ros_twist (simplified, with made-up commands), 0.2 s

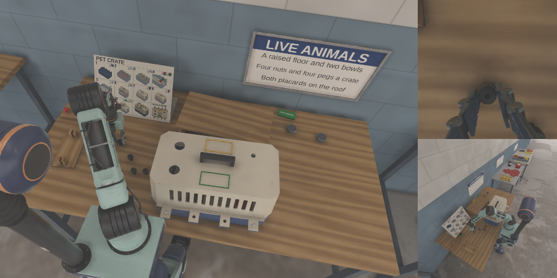R 504 251 40, 1 0 -100, 26 -97 0, 28. Base. Camera -223 -269 1192, 58 6 -81, 17 -98 5

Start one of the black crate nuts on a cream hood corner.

twist: {linear: {x: 0.000, y: 0.000, z: 0.000}, angular: {x: 0.00, y: 0.00, z: 0.00}}
gripper: {position: 0.013}
cmd_vel: {linear: {x: 0.000, y: 0.000}, angular: {z: 0.00}}
